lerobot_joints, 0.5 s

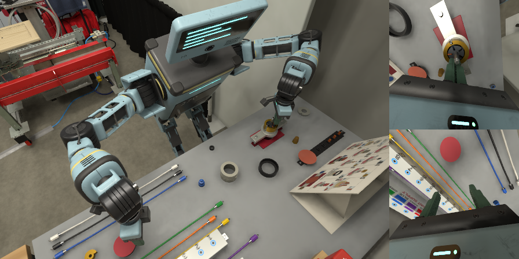R joints 147 62 -103 74 -81 103 -53, 536 -503 181, 0 0 -100, -90 44 0, 70. L joints 142 46 -101 118 105 -87 123, 442 192 109, -1 0 -100, -80 60 0, 2. Torso joints 357. Base. Camera 818 -472 884, -54 34 -77, 57 82 -4
{"right_j1.pos": 147.3, "right_j2.pos": 62.0, "right_j3.pos": -103.4, "right_j4.pos": 73.7, "right_j5.pos": -81.0, "right_j6.pos": 103.3, "right_j7.pos": -52.5, "right_grip.pos": 63, "left_j1.pos": 141.7, "left_j2.pos": 46.0, "left_j3.pos": -101.0, "left_j4.pos": 117.6, "left_j5.pos": 105.3, "left_j6.pos": -87.3, "left_j7.pos": 123.0, "left_grip.pos": 2, "t1.pos": 357.4, "forward.pos": 0.0, "left.pos": 0.0, "turn_left.pos": 0.0}

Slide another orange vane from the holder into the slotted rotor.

{"right_j1.pos": 147.4, "right_j2.pos": 62.1, "right_j3.pos": -103.4, "right_j4.pos": 73.8, "right_j5.pos": -81.0, "right_j6.pos": 103.4, "right_j7.pos": -52.5, "right_grip.pos": 63, "left_j1.pos": 141.0, "left_j2.pos": 46.3, "left_j3.pos": -101.3, "left_j4.pos": 118.0, "left_j5.pos": 104.3, "left_j6.pos": -86.7, "left_j7.pos": 123.1, "left_grip.pos": 15, "t1.pos": 357.4, "forward.pos": 0.0, "left.pos": 0.0, "turn_left.pos": 0.0}
